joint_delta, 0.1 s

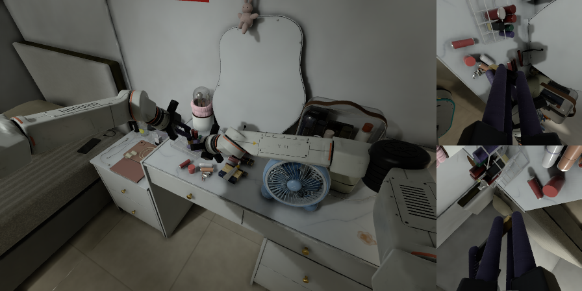R joints 82 50 86 101 39 35 116, 770 -114 134, 71 44 -54, -39 -40 -83, 19. L joints 106 16 65 69 118 44 -115, 781 -95 197, 29 -60 -75, 51 -56 65, 19. Torso joints 663. Camera 138 -26 680, 73 -22 -65, -29 -96 0

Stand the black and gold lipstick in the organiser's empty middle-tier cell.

R499503504504496496503481 L500497498497499506499481
